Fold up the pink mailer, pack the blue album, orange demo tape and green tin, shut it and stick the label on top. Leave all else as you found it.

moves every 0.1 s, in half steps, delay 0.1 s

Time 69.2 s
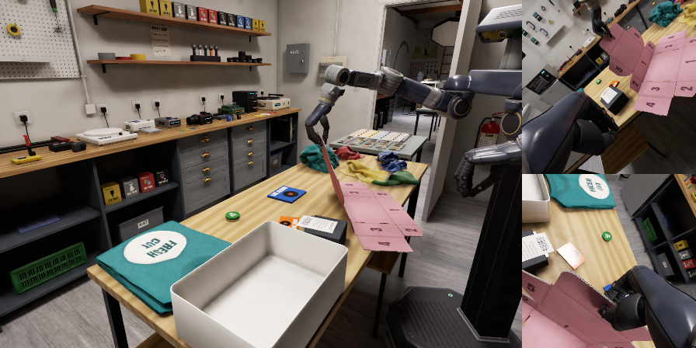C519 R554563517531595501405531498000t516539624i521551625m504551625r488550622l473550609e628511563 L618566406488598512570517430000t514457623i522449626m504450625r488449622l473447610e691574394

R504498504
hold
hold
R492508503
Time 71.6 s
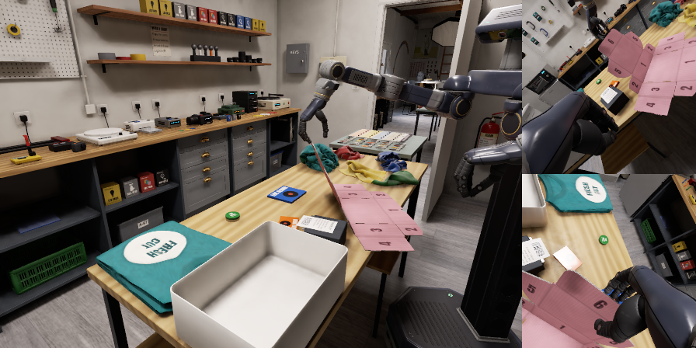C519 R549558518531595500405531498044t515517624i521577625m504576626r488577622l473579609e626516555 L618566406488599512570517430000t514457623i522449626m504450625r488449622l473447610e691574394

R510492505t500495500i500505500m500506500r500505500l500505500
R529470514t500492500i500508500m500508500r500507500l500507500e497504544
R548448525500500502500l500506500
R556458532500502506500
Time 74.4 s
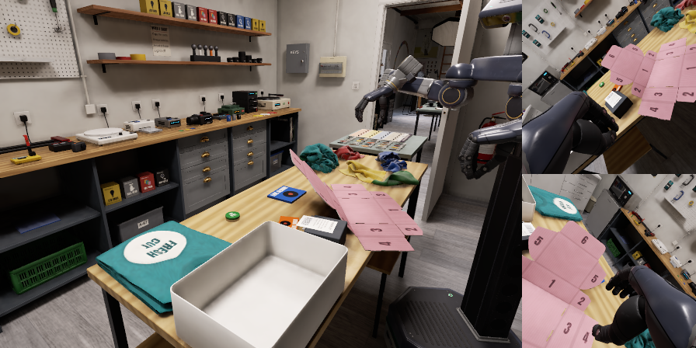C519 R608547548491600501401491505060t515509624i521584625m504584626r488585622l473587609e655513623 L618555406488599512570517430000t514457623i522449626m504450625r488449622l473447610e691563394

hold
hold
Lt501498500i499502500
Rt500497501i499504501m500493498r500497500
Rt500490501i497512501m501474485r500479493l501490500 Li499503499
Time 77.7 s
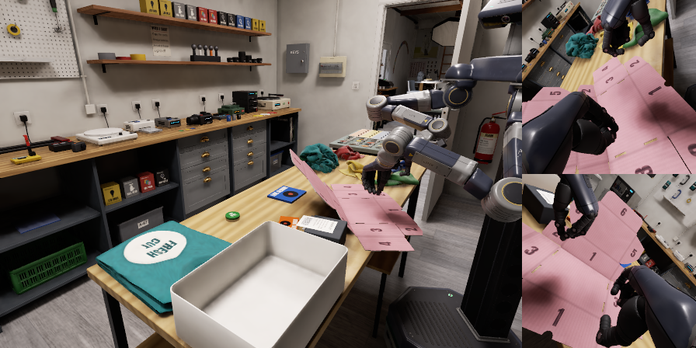C519 R632602528482598501402482508023t515519608i517572606m506544573r490540565l478539559e632542593 L601604495500600500505500400000t514457623i522449626m504449625r488449622l473447610e652577417

R523554484e499540464 L478572556
R519556487500502502500e504540470 L481566545
R515558491e506536475 L490556527
R512560493e507530483 L497546510500500502500
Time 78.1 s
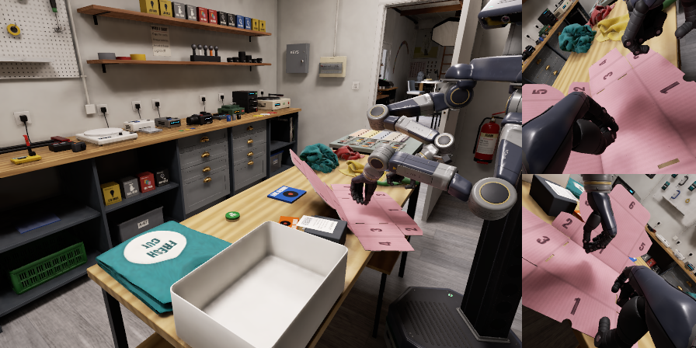C519 R636614525480598502402480509027t517517606i516576608m506544574r490540566l478539560e631551585 L597619506501600500505500400000t514457623i522449626m504449625r488449622l473447610e648580426

R508560495e507526489 L500542502
R504558498e508522493 L502540500i499503499
R502540502 L502526500
hold
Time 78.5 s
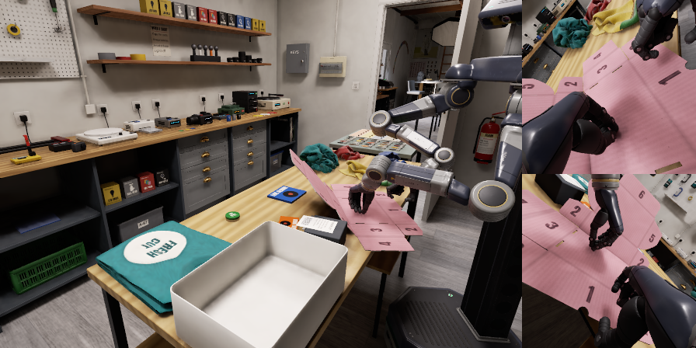C519 R637627524480598502403480509027t517517606i516576608m506544574r490540566l478539560e633557581 L596629507500600500505500400000t514457623i522449626m504449625r488449622l473447610e650582428

L500500500
hold
L502498500
hold
R500500500
R500500498
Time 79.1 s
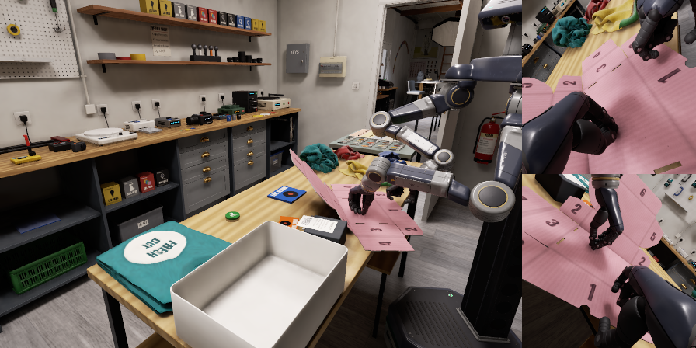C519 R637628524480598502402480509027t517517606i516576608m506544574r490540566l478539560e633558581 L596629507500600500505500400000t514457623i522449626m504449625r488449622l473447610e650583428

hold
hold
hold
L502504500
L502510500
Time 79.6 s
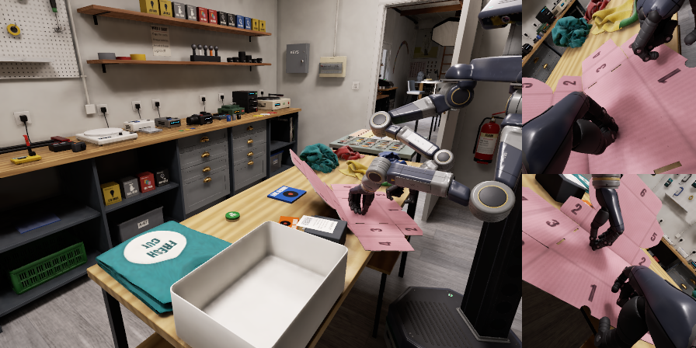C519 R636628524480598502402480509027t517517606i516576608m506544574r490540566l478539560e633558581 L596629507500600500505500400000t514457623i522449626m504449625r488449622l473447610e650583428

L502514500
L502518498i500501500
L502520498t502495498i500503499m500502499
Lt504479491i499511495m501506497
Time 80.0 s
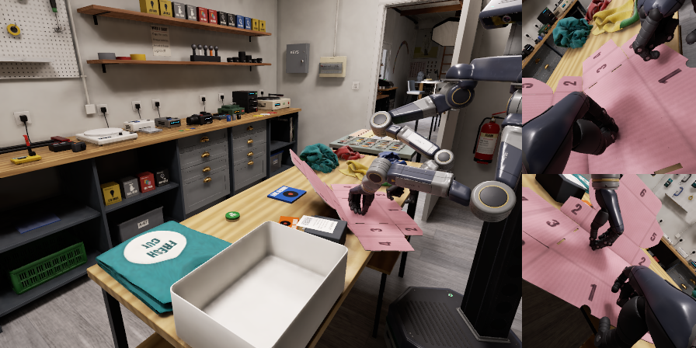C519 R637628524480598502403480509027t517517606i516576608m506544574r490540566l478539560e633558581 L596629507499600501506501400000t514458623i522451625m504450625r488449622l473447610e650583428

L502522498t506466481i498519490m501510495
Lt507462478i496521489m501510494
Lt507465479
L502520494
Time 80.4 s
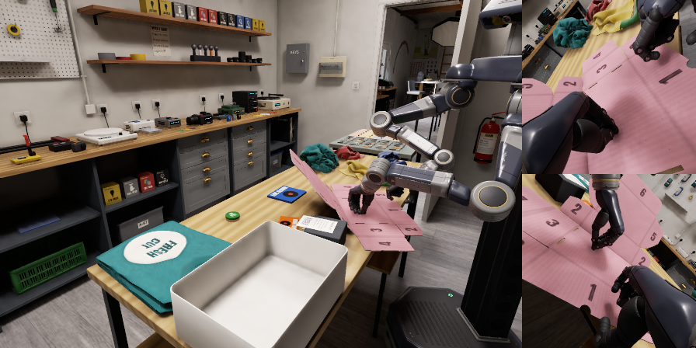C519 R637628524480598502403480509027t517517606i516576608m506544574r490540566l478539560e633558581 L596630508499600501506501400000t512451621i521453624m502451624r488449622l473447610e650583429

Lt506479488i498513493m503507497
L502522494t506481490i498512494m503506498
Lt506479488i498513493m502507497
Lt507472481i498517490m501509495
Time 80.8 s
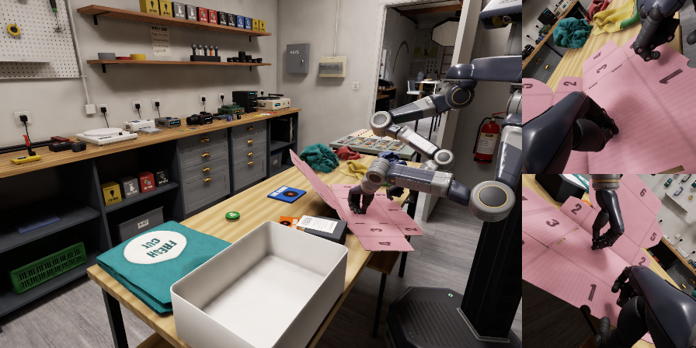C519 R637628524480598502403480509027t517517606i516576608m506544574r490540566l478539560e633558581 L596630508499600501506501400000t513450621i521453624m504450624r488449622l473447610e650583429

Lt505476485i499515493m500508497
L502524494t504483490i500510496m500505498
Re513516517 Lt502491494i501505498m500503499
Re533538540 Lt501500498i501500500m501500501
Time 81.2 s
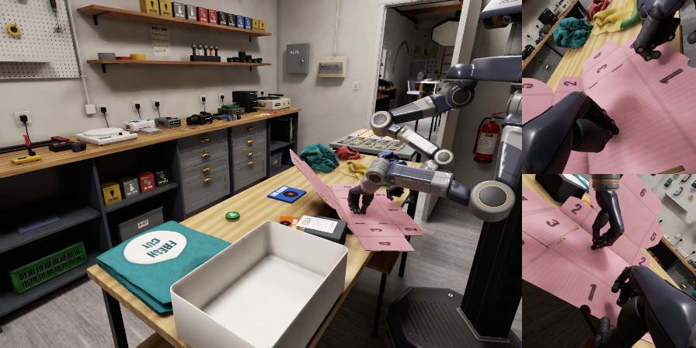C519 R637628524480598502402480509027t517517606i516576608m506544574r490540566l478539560e633558581 L596630508499600501506501400000t513450620i523455624m502451624r488449622l473447610e650583429

Re548550549 Lt499508501i500493502m500498502
Re554552546
Re557550542 Li502494502m500498502
Re561548536 Li502494503
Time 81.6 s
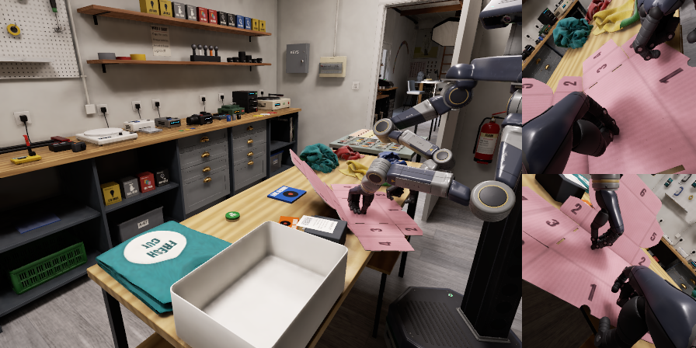C519 R637628524480598502402480509027t517517606i516576608m506544574r490540566l478539560e643568590 L596630508499600501505501400000t513452619i522455623m503451623r488449622l473447610e650583429

Re564546531 Lt498506501
Re566544527 Lm499497503
Re568540521 Li503493503
Re569538517 Lt498505501i503492503
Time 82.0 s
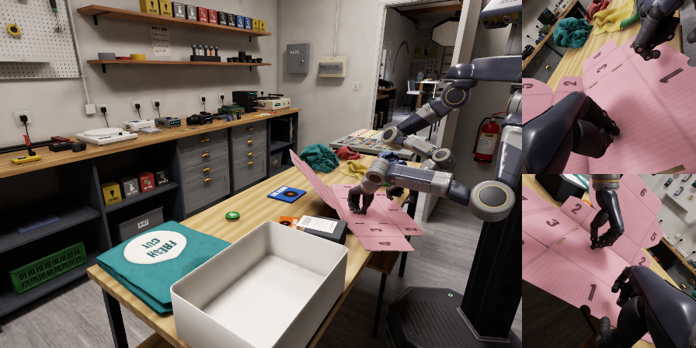C519 R636628524480598502402480509027t517517606i516576608m506544574r490540566l478539560e657578597 L596630508499600501505501400000t513454619i522456623m503451623r488449622l473447610e650583429

R500508498e547524509
R500524498e512506503 Lt497505501i504491503
R500534500 Lm499496503
R500538500 Lt497505501
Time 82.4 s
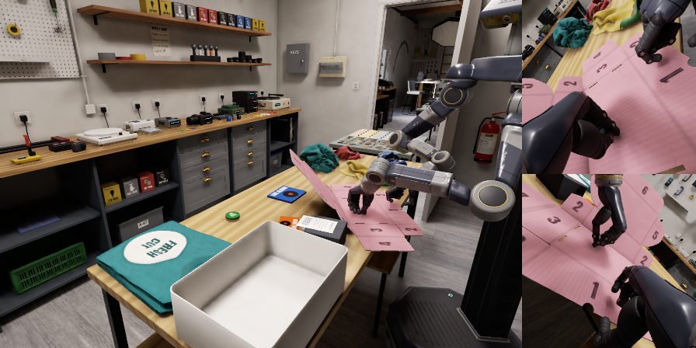C519 R636631524480598502403480509027t517517606i516576608m506544574r490540566l478539560e666583599 L596630508499600501505501400000t513454619i523456623m503452623r488449622l473447610e650583429

R498530500 L506522494t497505501
R494514500
R492504501 Lm498495504
R490504501 L506524494
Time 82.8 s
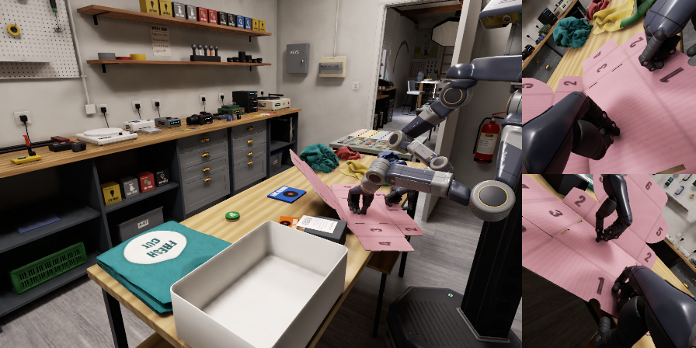C519 R636635524479598501403479509027t517517606i517575606m506544574r490540566l478539560e666583599 L596630508499600501506501400000t513455618i523456623m503452623r488449622l473447610e650583429

R488502501i499503502
R486500501
R488494501i499504503
R490484501
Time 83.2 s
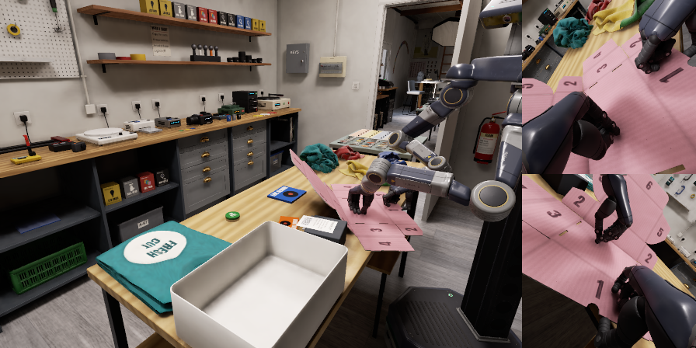C519 R634635524479598501403479509028t517516607i516575607m506544574r490540566l478539560e666583599 L596630508498600501505501400000t513455618i523456623m502452623r488449622l473447610e650583429

R490474501t499501500 Lm498494504
R488470501t499502499i500499499
R484468501
R480462499t499503499
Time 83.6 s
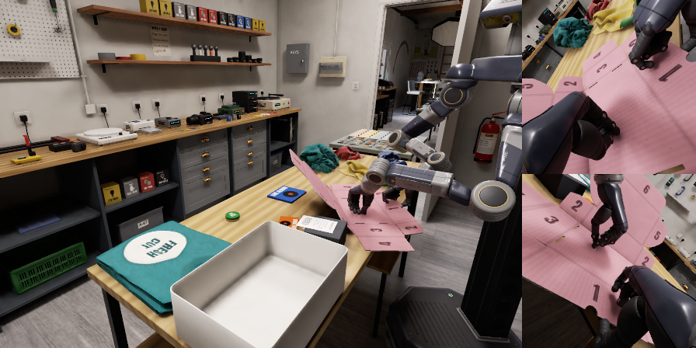C519 R633630524480598501402480508030t516515608i516577608m506544574r490540566l478539560e666582599 L596630508498600501506501400000t512455618i523456623m502452623r488449622l473447610e650583429

R472456500t499504498e504502502
R462450501e506502502
R452454502500502504500t501505498
R444464502501502510500t502505498
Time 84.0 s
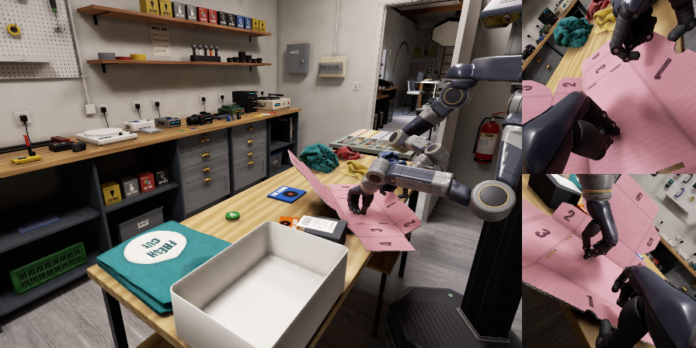C519 R628621524480598501402480508029t514516607i516577608m506544574r490540566l478539560e666582600 L595630507498600501506501400000t512455618i523456624m502452623r488449622l473447610e650583429

R440476502501502516500 L510526497
R436490503502502522500t503504498
R436502503502500526500t502502499
R438504503502500528500 Lm498493504
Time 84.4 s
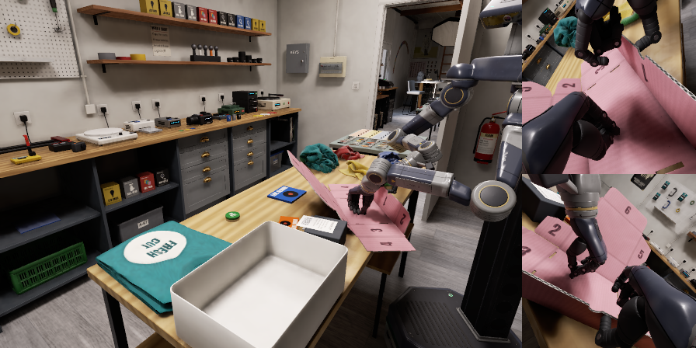C519 R616616524468595503406468508025t516520605i516577608m506544574r490540566l478539560e664581599 L595630507498600501506501400000t512455619i523456624m502452623r488449622l473447610e650583429

R444508502502500526500t501500500
R454512501502500522500t500499500
R466514500501500516500t500498501e488496497
R472516502 Lm498493505
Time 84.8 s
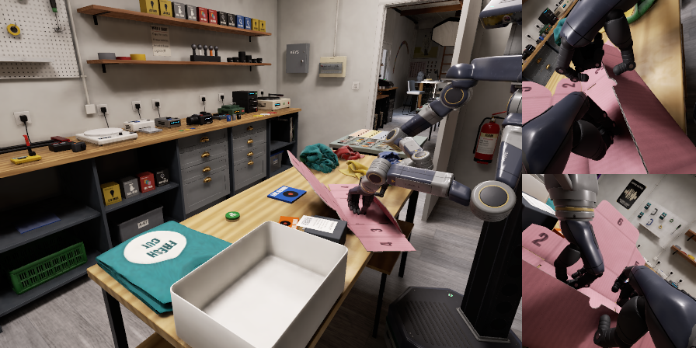C519 R604618525453588504412452507026t518519606i516577608m506544574r490540566l478539560e662580599 L595630507498600501506501400000t512455619i523456624m502452623r488449622l473447610e650583429

R489496509t499498501
R514458521498500498500t498499500
R529436538498500494500 Lm497493505
R528432556499502490500e512462555
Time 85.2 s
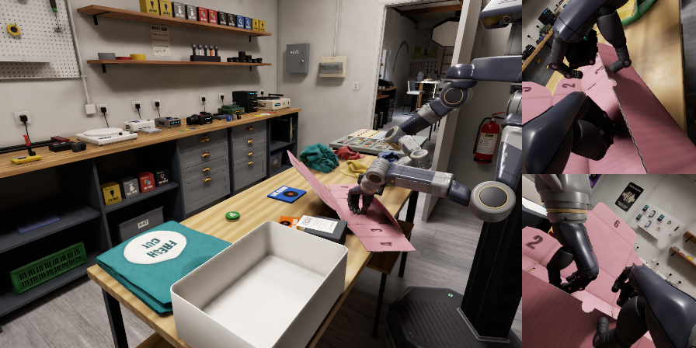C519 R604613528452588503413452508029t518516607i516577608m506544574r490540566l478539560e662579601 L595630507498600501506501400000t512455619i523456624m502452624r488449622l473447610e650583429

R525446566501500482500e517452565
R513458571500498474500e525446570
R505464572500496468500e531442570
R503468572500494468500e535436568
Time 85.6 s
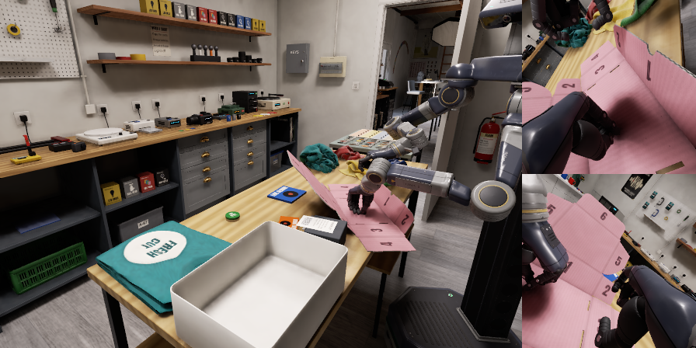C519 R609603543466594503406466507027t516518606i516577608m506544574r490540566l478539560e666569615 L595630507498600501506501400000t512455619i523456624m502453624r488449622l473447610e651583429

R503470574498496468500e537430561
R501470574498496468500
R502476554498496476500
R502488524499498488500
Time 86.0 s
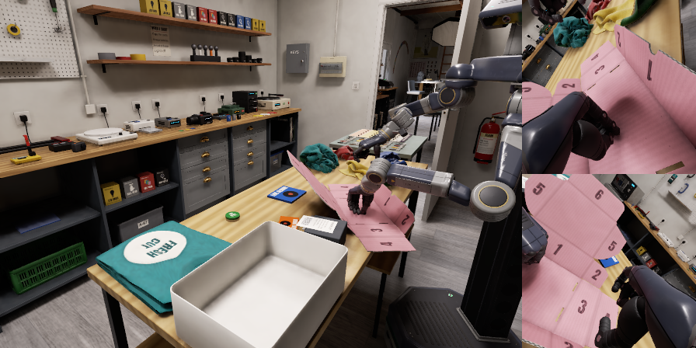C519 R611596559488599500401488504027t516518606i516577608m506544574r490540566l478539560e675554628 L595630507498600501506501400000t512455619i523456624m502453624r488449622l473447610e650583429

hold
hold
hold
hold
hold
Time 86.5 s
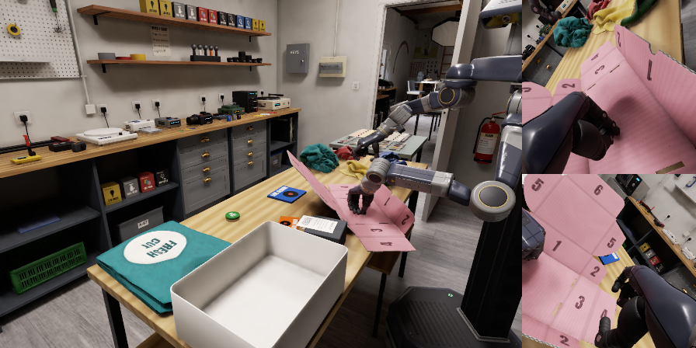C519 R611595560492600500400492504027t516518606i516577608m506544574r490540566l478539560e677550630 L595630507498600501506501400000t512455619i523456624m502453624r488449622l473447610e650583429

R500502498
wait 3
Rt500499502i500501502
Rt501495508i500506510m500501511r500500503l501499501 Li503491503
Rt503486515i501517516m499510532r499502526l502497513
Rt498477515i502525513m498539547r496528551l499509538
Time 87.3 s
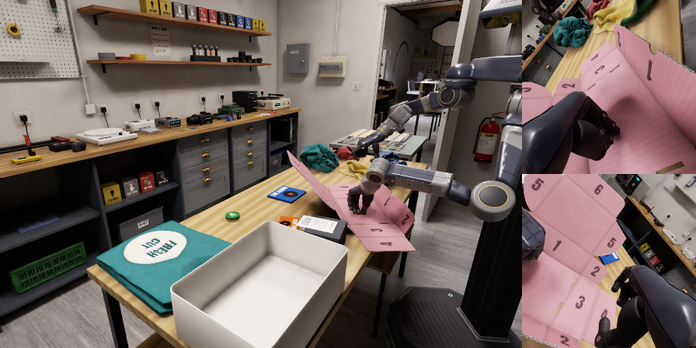C519 R611596560492600500400492504030t516516609i516579612m506543577r490540567l478539560e676551630 L595630507498600501506501400000t512455619i523456624m502453624r488449622l473447610e650583429

Rt497478509i504518507m498559538r496555550l494540546
Rt498485502i503507501m499552518r499557529l491566528
Rt500493499i503503499r501537506
Rt500497499r501519498l499527495
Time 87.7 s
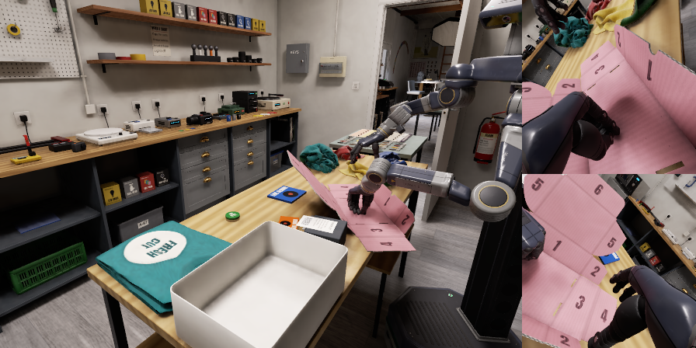C519 R611596560492600500400492504094t515491624i519603625m504597626r486587623l473574609e676551630 L595630507498600501506501400000t512455619i523456624m502453624r488449622l473447610e650583429

Rr500510498l501507496
Rm500501500l501504498
R490502501500500498500t500509502i500491502m500495500r500495500l500497502
R451514510500500494500t500517502i500483502m500489500r500488500l500490504
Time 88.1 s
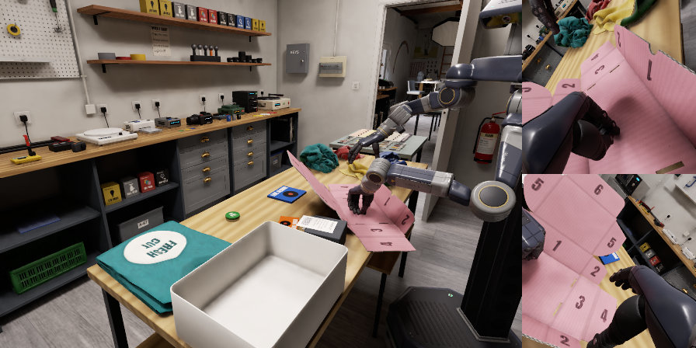C519 R611596560492600500400492504096t515488623i521606624m504606625r488606621l473600604e676551630 L595630507498600501506501400000t512455619i523455624m502453624r488449622l473447610e650583429

R411524519501498490500t500515501m500489500r500488500e455482489
R395528522501496486500t500511500i500489500m500489500r500488500l500492503e443478482
R393526522499496486500t500507500i500497500m500488500r500490500l499497500e442484476
R393526522499498488500t500504500i500497500m500495500r500495500e440486470
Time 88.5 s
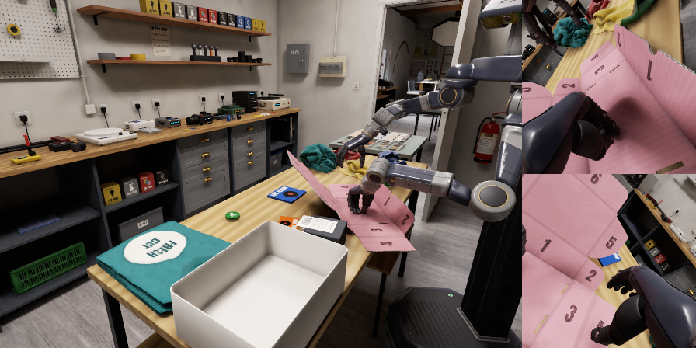C519 R595600564499600500400499502071t515505625i521588626m504594626r488592622l473588610e668548628 L595630507498600501506501400000t512455619i523455624m502453624r488449622l473447610e650583429

R401532521499498490500i500497500m500495500r500496500e441490466
R425548516499498492500t500502500i500499500m500501500
R451568510502498496500t500509500i500496500m500498500
R478582504t500502500i500499500
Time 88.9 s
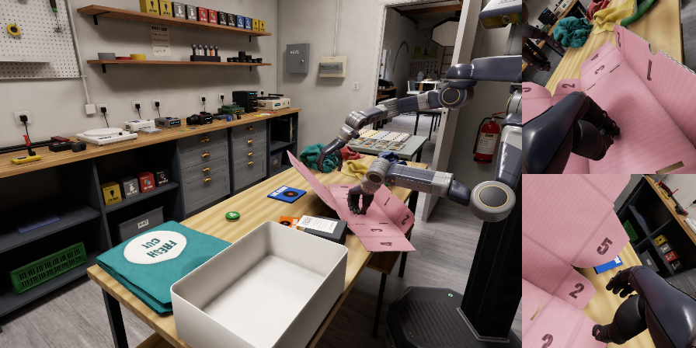C519 R575608568508600499400508500061t515509625i521585626m504586626r488586622l473584611e656546621 L595630507498600501506501400000t512455619i523455624m502453624r488449622l473447610e651583429

R496582496500500500500t501509499i500494499m500495499 L508524497
R502558476t500495500i500501500m500498500e492528478
R507526463t500495500e489512483
R526488474m500501500e504500504
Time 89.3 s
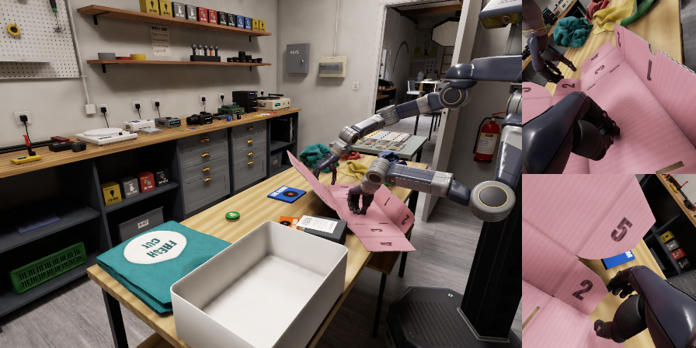C519 R572624567510600499400510500051t515516624i521581625m504583625r488585622l473584611e654554616 L595630507498600501506501400000t512455619i523455624m502453624r488449622l473447610e650583429

R542466493500496500500e522490524
R540466503500484500500e524482530
R532476502500472500500e522480526
R526478500500466500500e520478525
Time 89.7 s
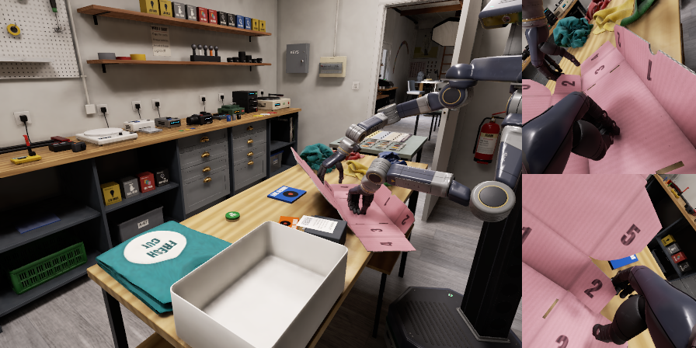C519 R579619564509600500401509495060t515509625i520585626m504584625r488585622l473584611e657552619 L595630507498600501506501400000t512456619i523455624m502452624r488449622l473447610e650583429

R528478494500468500500i501499499e516476521
R534476475500482500500
R535474455
R526478444
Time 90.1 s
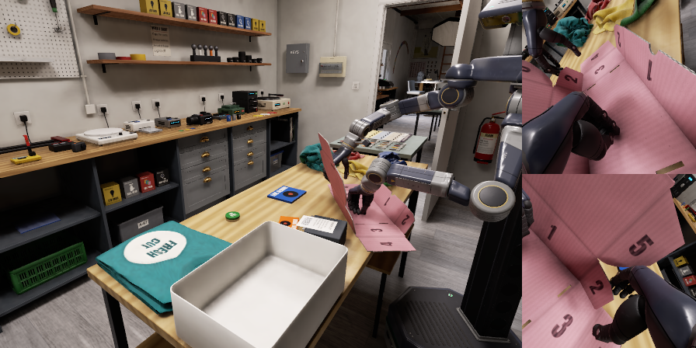C519 R585614562508600502404509475060t515509625i521585625m504584625r488585622l473584611e660548623 L595630507498600501506501400000t512456619i523455624m502453624r488449622l473447610e650583429

R513486437500502500500
R503494430500510500500e457510463
R497500428500518500500i501499501e450512453
R491508434500522500500e452516447
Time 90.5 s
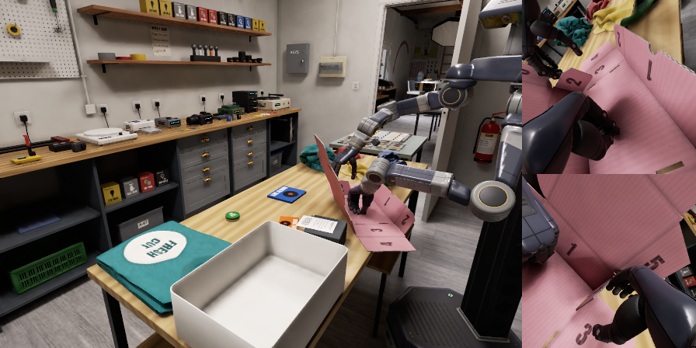C519 R588611549509600502403509478060t515509625i521584625m504584625r488585622l473584611e654549619 L595630507498600501506501400000t512456619i523455624m502453624r488449622l473447610e650583429

R486512445500520500500i501500501
R490508469500512500500i501501500
hold
hold
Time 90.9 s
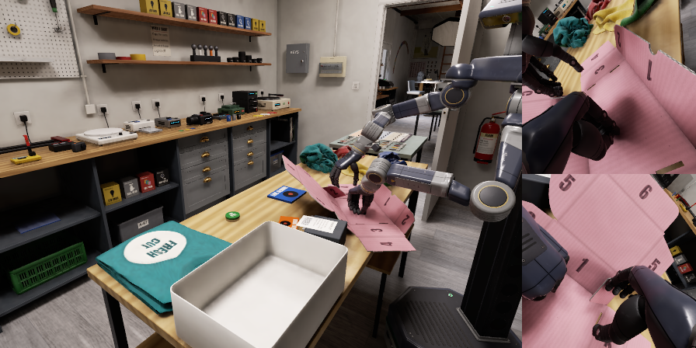C519 R586613538509600501401509491059t515509625i521583626m504584625r488585622l473584611e646553609 L595630507498600501506501400000t512456619i523455624m502452624r488449622l473447610e650583429

Ri500501500
Ri500502500
Ri499500500m500499500r500499500l499504499
R509476507t500508500i499491500m500491500r500491500l499498499
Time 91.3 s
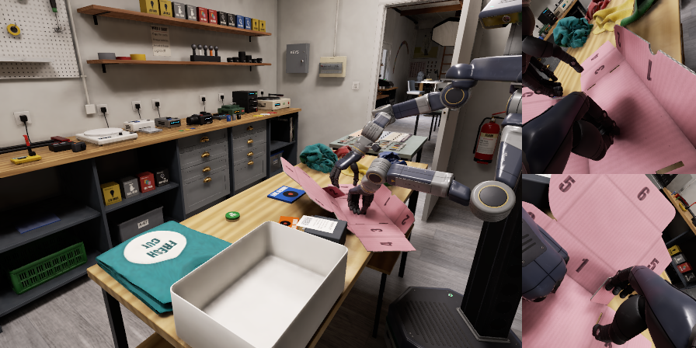C519 R586613538509600501401509491059t515509625i522584625m504584625r488585622l473584611e646553609 L595630507498600501506501400000t512456619i523455624m502452624r488449622l473447610e650583429

R524440520500498500500t500511500i500488500m500488500r500488500l499495499
R540436529498488502500t500511500i500488500m500488500r500488500l500494499e529468546
R556464532498474504500t500509500i500494500m500495500r500495500l500493499e550478558 Lt498504501
R565490533496466504500t500503500i500496500m500496500r500496500l500497499e569490561
